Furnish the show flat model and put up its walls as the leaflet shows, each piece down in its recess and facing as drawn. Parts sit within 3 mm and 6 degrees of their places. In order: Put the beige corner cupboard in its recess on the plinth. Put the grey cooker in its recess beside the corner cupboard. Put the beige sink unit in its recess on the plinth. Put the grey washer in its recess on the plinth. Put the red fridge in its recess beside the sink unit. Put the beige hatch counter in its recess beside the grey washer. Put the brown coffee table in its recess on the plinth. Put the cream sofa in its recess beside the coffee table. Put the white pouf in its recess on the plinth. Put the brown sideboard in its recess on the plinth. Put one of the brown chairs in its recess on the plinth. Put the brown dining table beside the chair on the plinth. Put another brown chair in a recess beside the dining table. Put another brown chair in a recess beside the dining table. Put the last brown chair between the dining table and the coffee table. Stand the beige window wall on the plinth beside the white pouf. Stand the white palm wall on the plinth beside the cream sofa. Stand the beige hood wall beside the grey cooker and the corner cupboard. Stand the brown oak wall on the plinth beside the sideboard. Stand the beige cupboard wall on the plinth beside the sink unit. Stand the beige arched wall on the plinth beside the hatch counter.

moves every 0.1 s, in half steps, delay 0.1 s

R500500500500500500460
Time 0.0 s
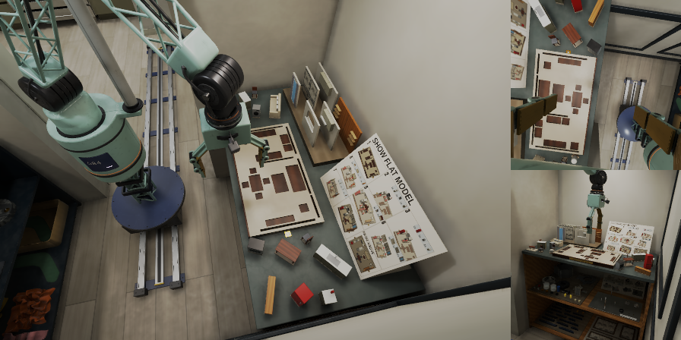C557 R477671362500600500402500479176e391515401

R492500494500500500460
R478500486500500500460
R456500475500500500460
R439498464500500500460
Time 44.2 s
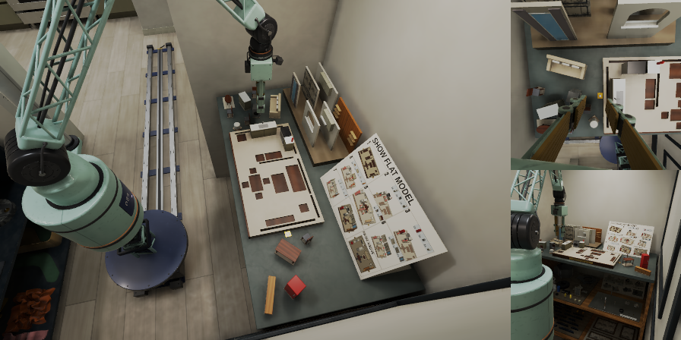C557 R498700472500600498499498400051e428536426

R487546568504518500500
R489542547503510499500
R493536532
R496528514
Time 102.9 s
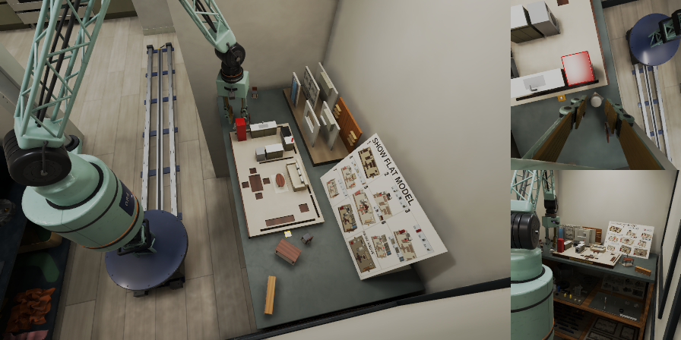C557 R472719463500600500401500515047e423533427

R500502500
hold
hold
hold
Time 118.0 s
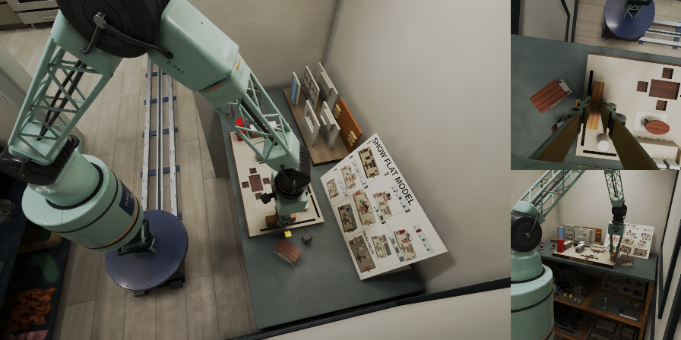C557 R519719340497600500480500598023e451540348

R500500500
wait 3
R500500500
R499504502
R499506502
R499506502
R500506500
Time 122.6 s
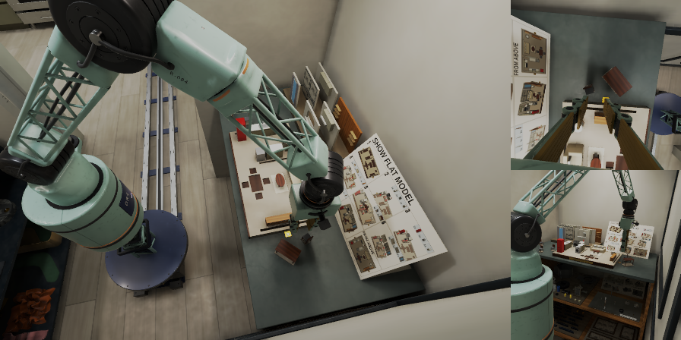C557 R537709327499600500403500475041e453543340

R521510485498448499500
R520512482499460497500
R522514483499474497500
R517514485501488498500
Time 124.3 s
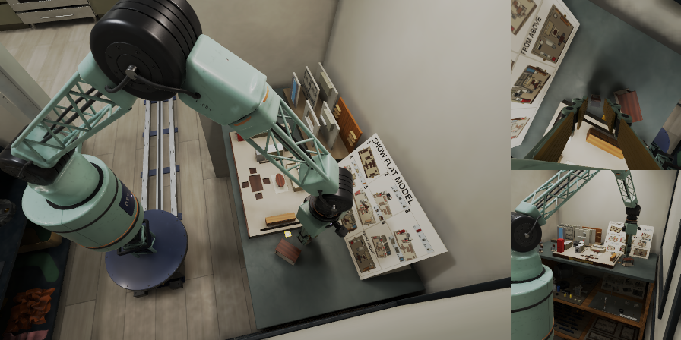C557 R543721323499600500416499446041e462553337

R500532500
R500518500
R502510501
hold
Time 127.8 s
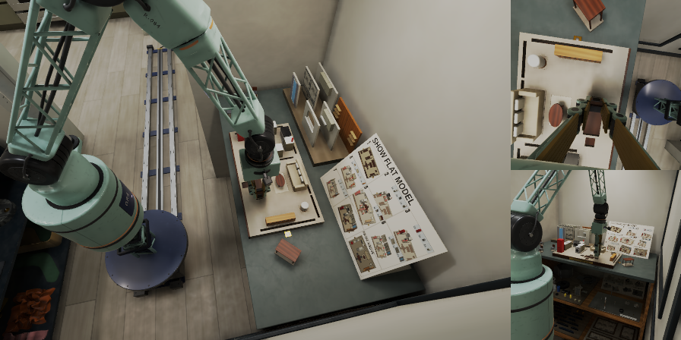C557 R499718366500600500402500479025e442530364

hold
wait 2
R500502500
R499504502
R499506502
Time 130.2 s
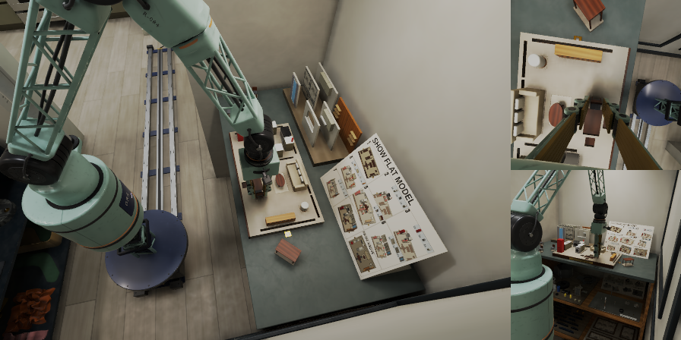C557 R499715366501600499402501479034e439528364

R509408478502494501500
R518406462500486500500
R531436435499474502500
R542472409498462504500
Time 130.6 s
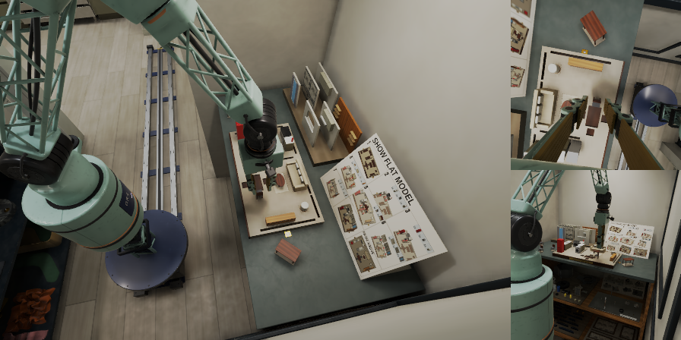C557 R502697358502600500405501469057e429519359

R550502395501454503500
R549512393499452502500
R548516390498452499500
R552518392498452499500
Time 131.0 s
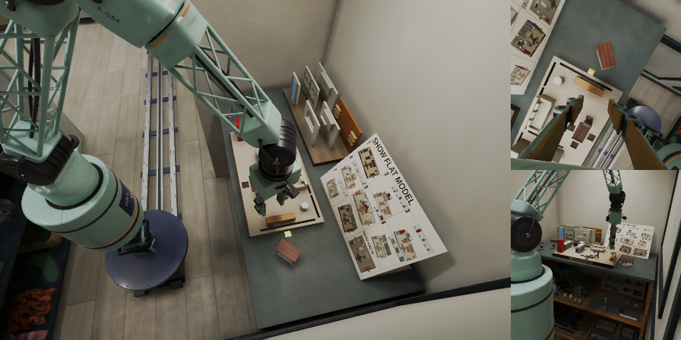C557 R512698337500600501420500440063e435525346

R549518393496454498500
R549520397497456497500
R541534411497468497500
R533548427497480497500
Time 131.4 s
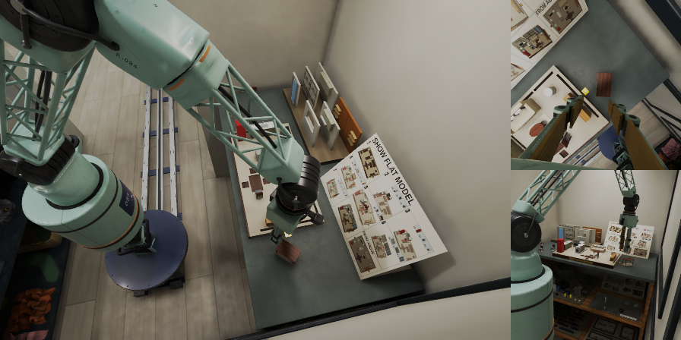C557 R521702317499600502441501419063e442533334

R521554455
R509550478
R504536491
R502528496
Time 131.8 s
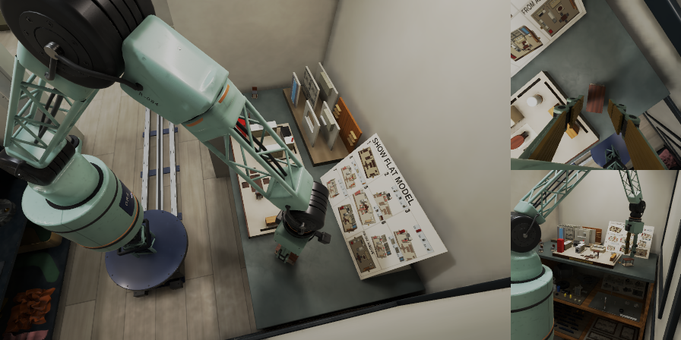C557 R524712310499600501444501417063e448540330

R501516498
R500510500
hold
hold
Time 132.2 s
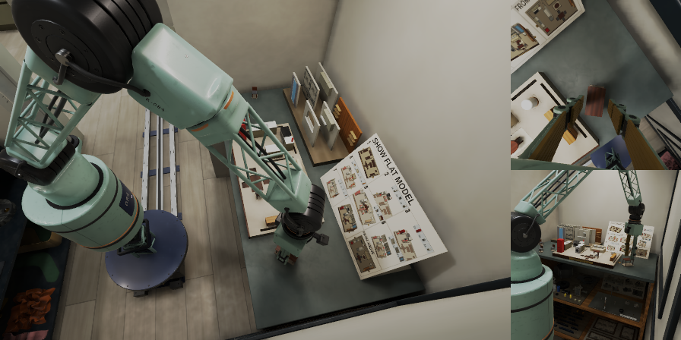C557 R524715310500600500444500417063e449541330

hold
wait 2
R499518502
R501534503
R501542503500498500500
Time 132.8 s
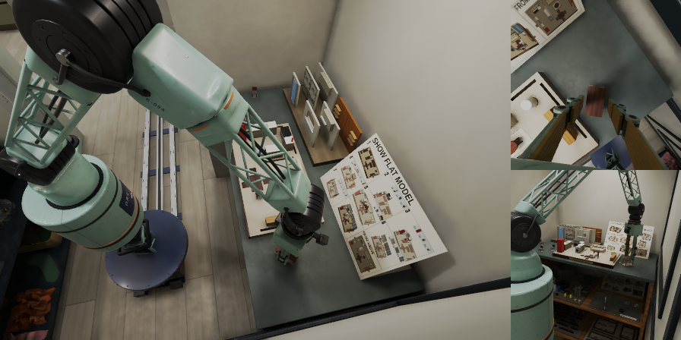C557 R524715310500600500444500417063e450541330

R499532502
R499520502
R502512501
R502506501
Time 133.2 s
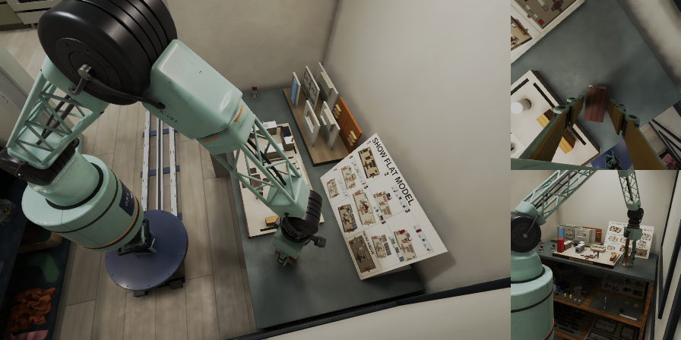C557 R524723311500600500445500417063e453546329

R500502500
R500500500500500500474
hold
R500500500
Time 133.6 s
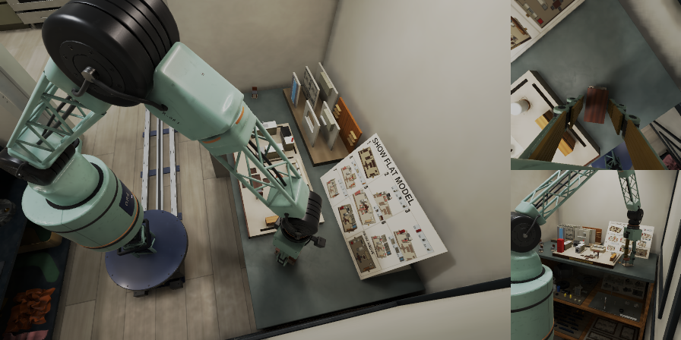C557 R524723311500600500445500417061e453546329

hold
hold
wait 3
R498486506
R495468513
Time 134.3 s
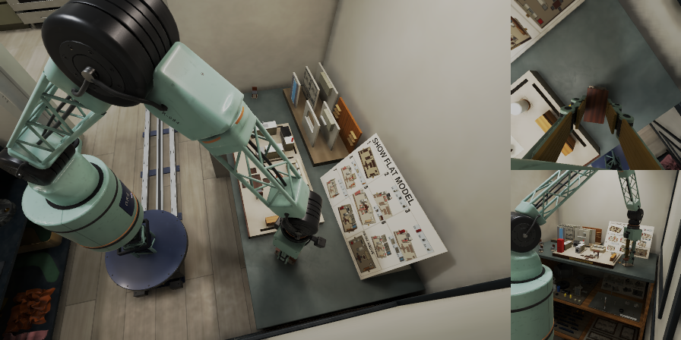C557 R524723311500600500445500417046e453546329

R492442525
R490426535
R486414550499504502500
R478412562499512502500
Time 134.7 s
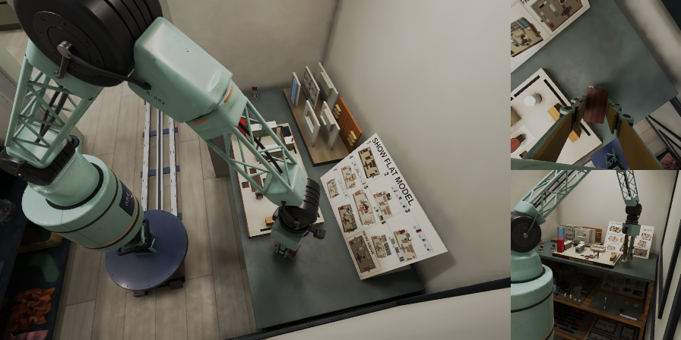C557 R523713315501600500445501417046e448538333

R471428581501524503500
R463452593501534503500
R457478603501540503500
R453490608501542503500
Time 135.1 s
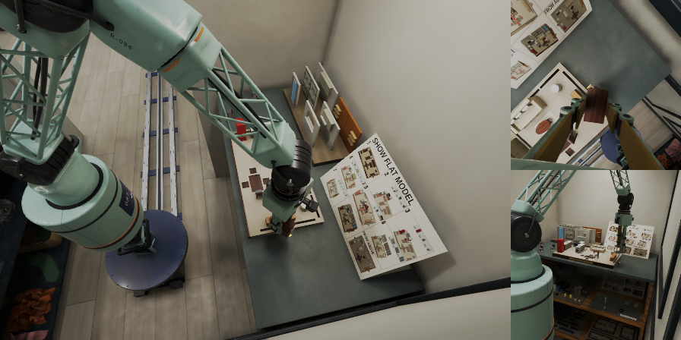C557 R517699331502600499433500426046e437527344

R453496608500542500500
R455496609502542501500
R455496609502542501500
R455498609502540501500
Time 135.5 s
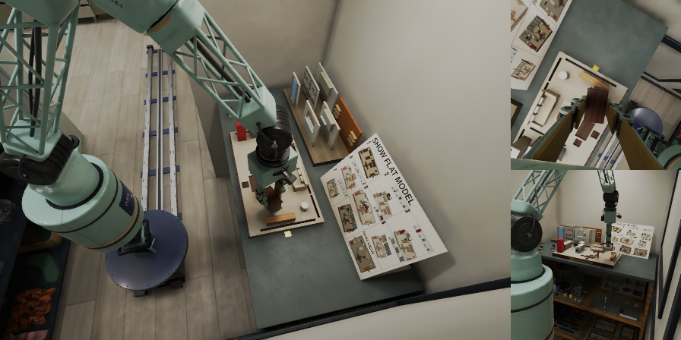C557 R508697353502600497414500449046e431521358

R453506608502538501500
R455516603502534501500
R467544579504524502500
R478568552
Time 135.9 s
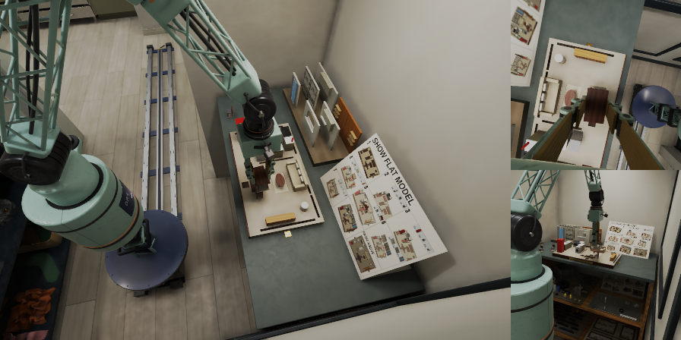C557 R497699377502600495403501477046e428519373

R490570524
R494556510504500502500
R497538503
R500528500
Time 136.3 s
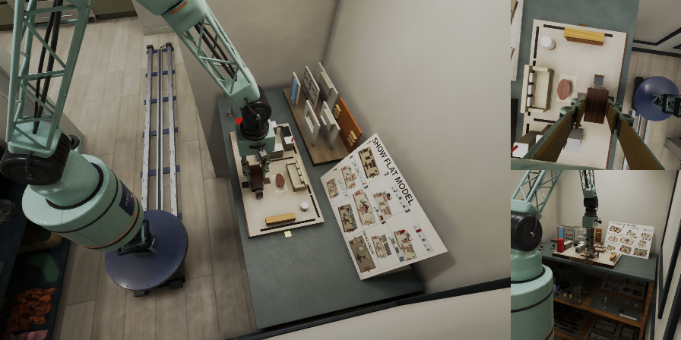C557 R495711382501600496402500479046e436525376

R500516500
R502508501
R502504501
hold
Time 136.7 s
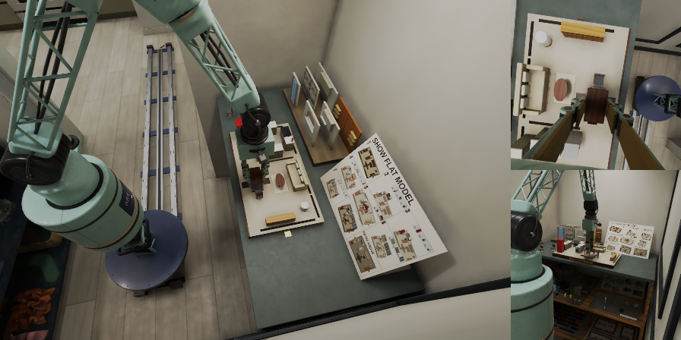C557 R495714382501600496402500479046e437527376

hold
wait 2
R500502500
R500504500
R499506502
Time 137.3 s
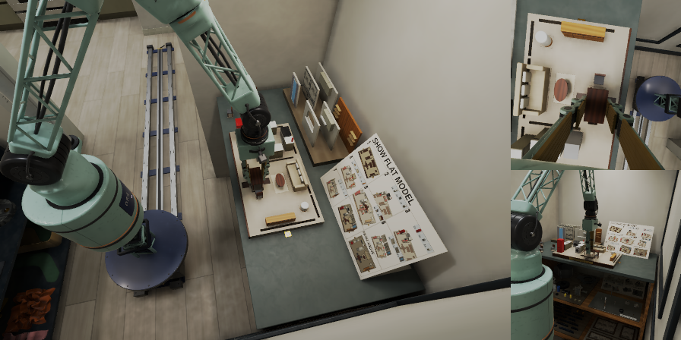C557 R495715382501600496402500479046e438527376

R499508502
R499508502
R499506502
R499504502
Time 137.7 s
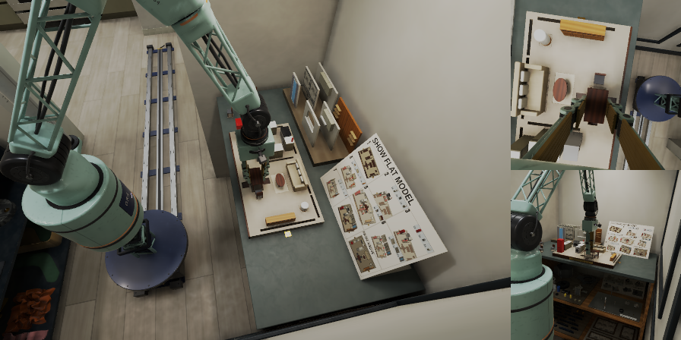C557 R495716382501600496402500479046e439528377

R500504500503500499500
R501506498504500500500
R500508496506500500500
R502506496506500500500
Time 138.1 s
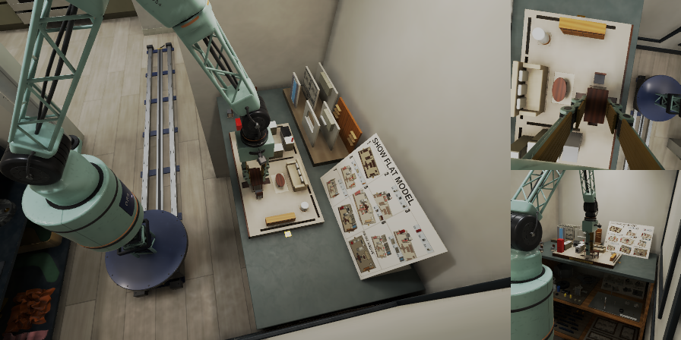C557 R495717382501600498402500479046e439528376

hold
hold
hold
R500502500500500500511
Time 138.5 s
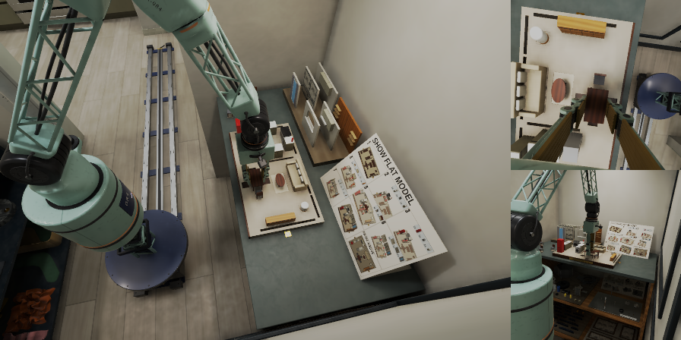C557 R495718382501600500402501479046e440529374

hold
hold
hold
hold
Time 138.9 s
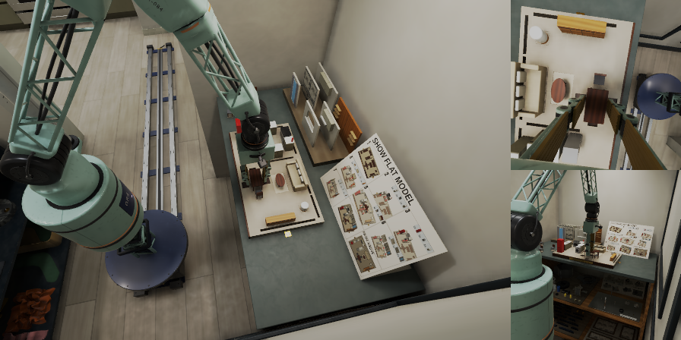C557 R495718382500600500402500479057e440529374

hold
R499482502
R499462502
R500436506
R499422513499500502485
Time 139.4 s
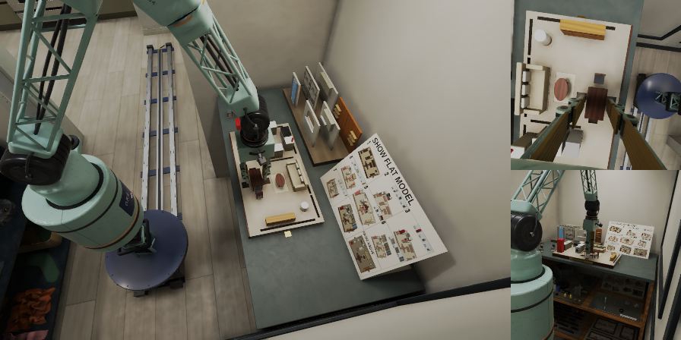C557 R495711382501600500402501479057e435525374

R501406529
R499400545
R499412569502502501500
R496432592504502502500
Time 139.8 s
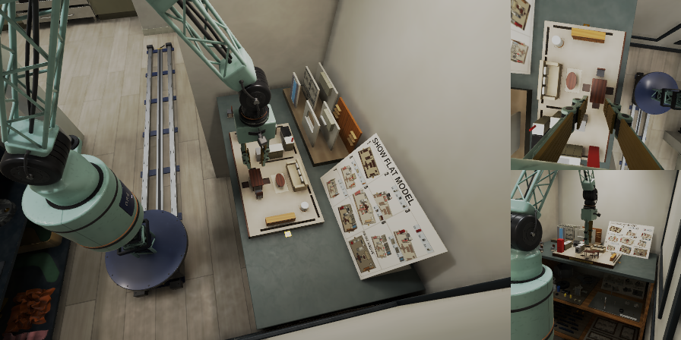C557 R495694389501600500402501480042e425517376

R496462609507504505500
R499484617509506504500
R500502619509508504500
R498510620512508503500
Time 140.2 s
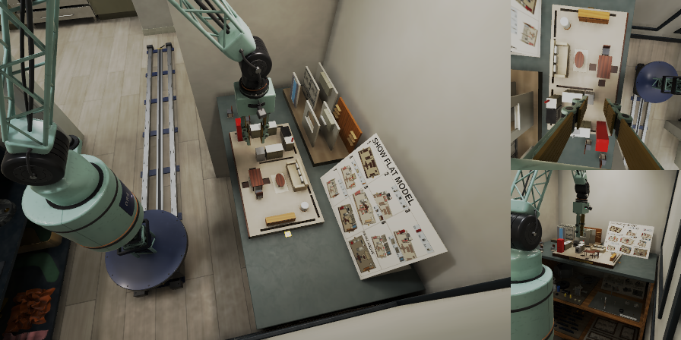C557 R495687410500600503401501483042e418514384

R497518622512508503500
R498518620513506501500
R497518622513506501500
R498518620514508502500
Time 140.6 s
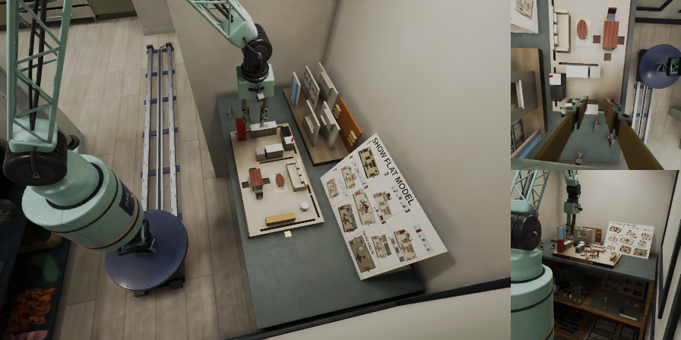C557 R494690438499600508401500489042e421519399

R498518618514508502500
R498518620513508499500
R497518622513508499500
R499518623513508499500
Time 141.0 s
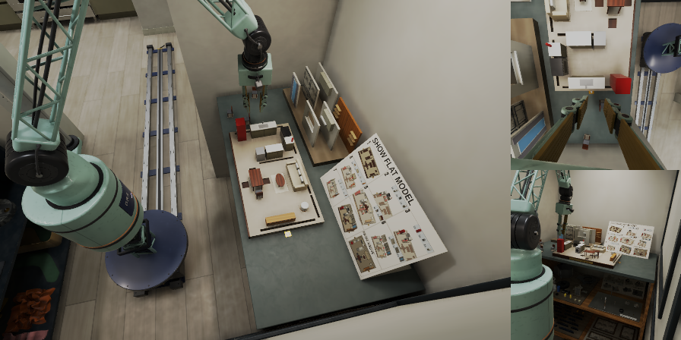C557 R494693462499599515400500495042e423524410

R498518618513508499500
R498518620513508499500
R498520620513508499500
R498522620513508499500
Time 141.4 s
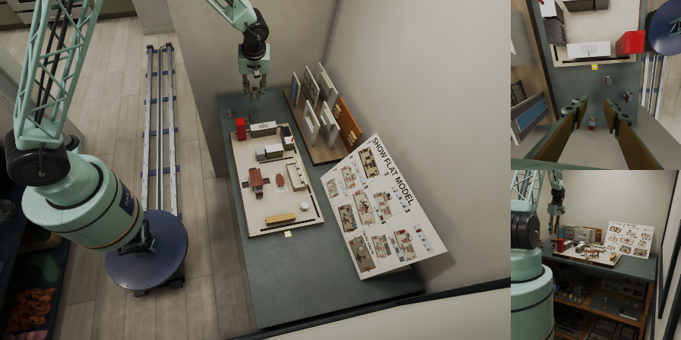C557 R493696486500598520400500501042e424531422

R498526620513506499500
R497532616512504498500
R499540606509504499500
R498544592
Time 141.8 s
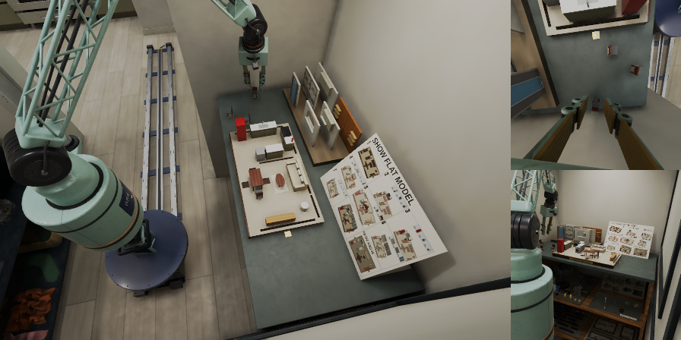C557 R493702509501597525400499504042e425539435

R498544566507502499500
R499542545
R501532524
R501524513
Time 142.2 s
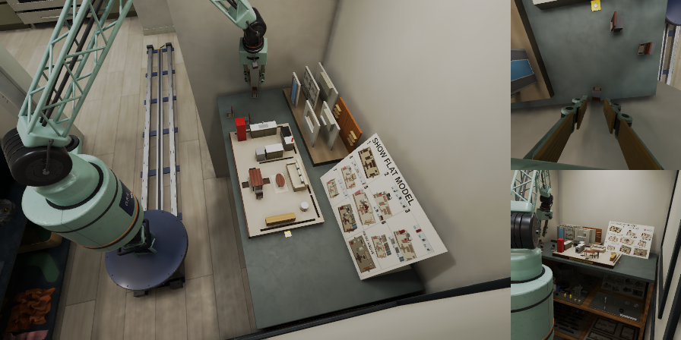C557 R493709519501597526400500505042e427545441

R500516506
R500510504
R501506503
hold
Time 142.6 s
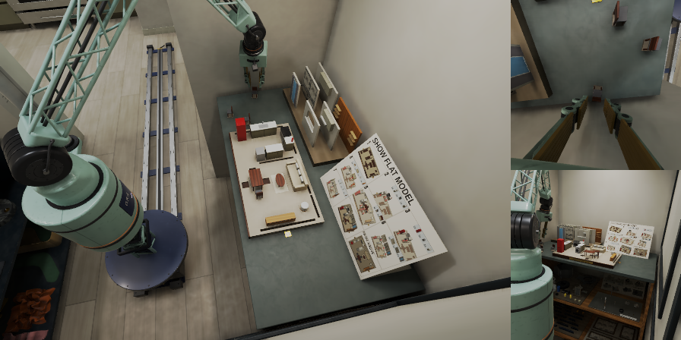C557 R493713521501596527400500505042e428548443

hold
hold
hold
R498522499
R497542501
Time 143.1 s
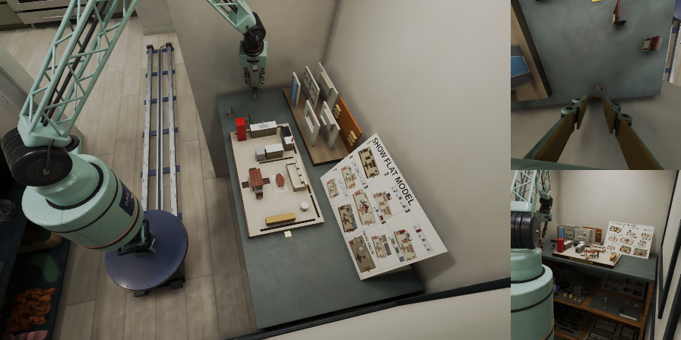C557 R493713521501596528400500505042e428548443

R497554501500498500500
R497544501
R498528499
R497516501
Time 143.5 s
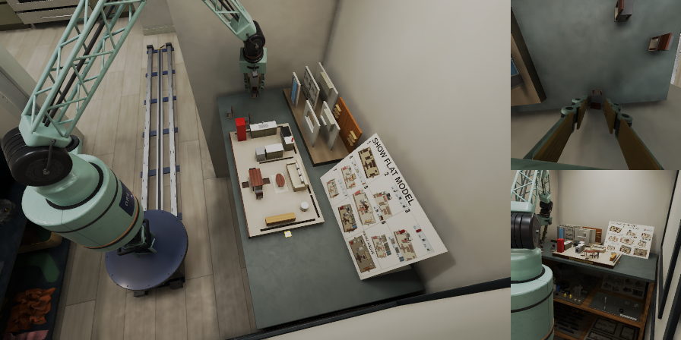C557 R492722521501596528400500504042e432554446

R500508500
hold
hold
R500500500500500500474
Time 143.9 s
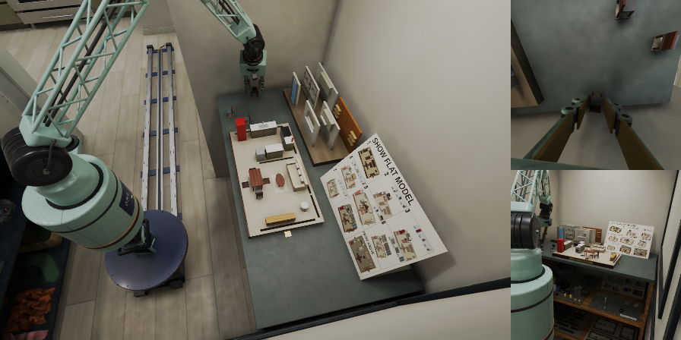C557 R492724521501596528400500504042e432554446

hold
R500500500
hold
hold
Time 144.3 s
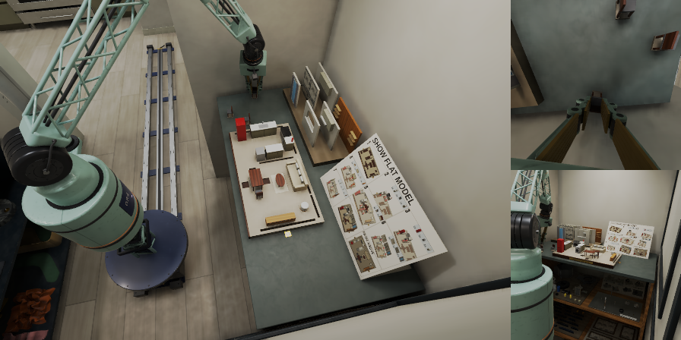C557 R492724521501596528400500504025e432554446

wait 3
R500484496
R500466489
R498442480
R499430471
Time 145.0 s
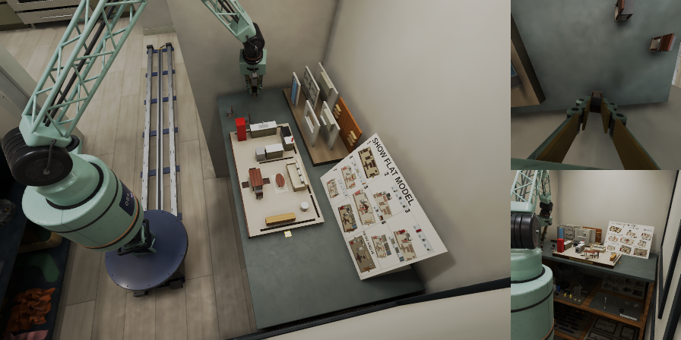C557 R492719520502596528400500504025e430549443

R497416455
R498410443
R497412429499492502500
R494420420497482503500
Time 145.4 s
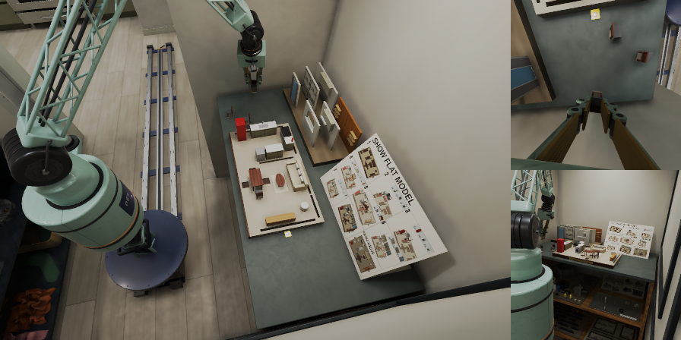C557 R492702510502596529400501504025e424536432

R495434407497468503500
R494448400497458503500
R494464394497452503500
R492476388496450505500
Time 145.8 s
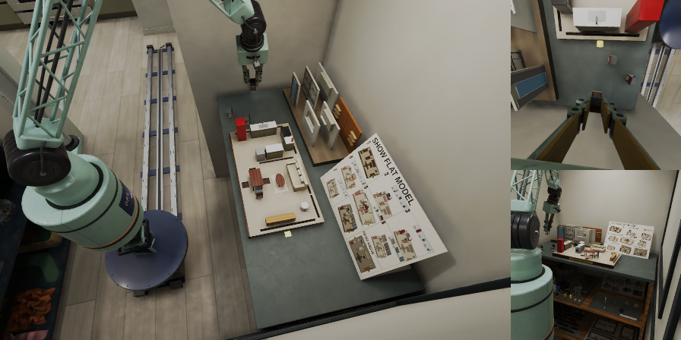C557 R491690494498596528401502485025e422528421

R493486387496448505500
R494492385497446503500
R492494384497446503500
R493494382497446503500
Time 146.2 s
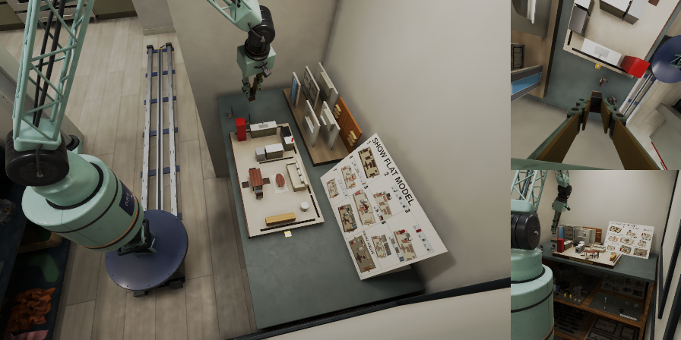C557 R489686468487596525415502447025e424524406

R494494385495446502500
R494494385495446502500
R494494385495446502500
R495494383495446502500
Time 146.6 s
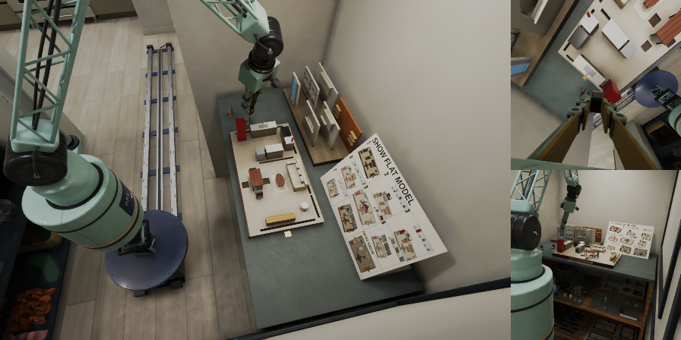C557 R488685447480596520436502423025e426523398

R494494385495446502500
R492494384495446502500
R493494382494446500500
R495496383494446500500
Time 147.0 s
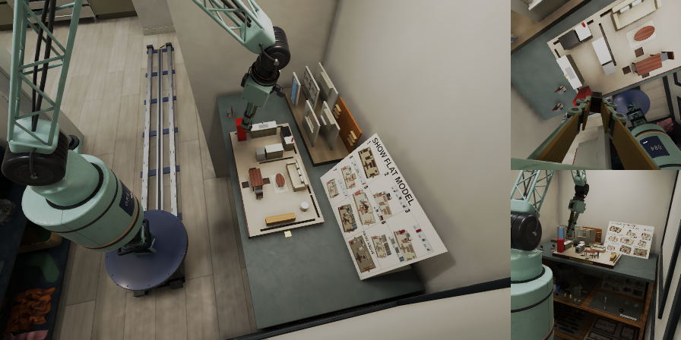C557 R487683421474596510473502404025e426520387

R494502385494446500500
R495512387495450502500
R493530391495458502500
R495550398496468500500
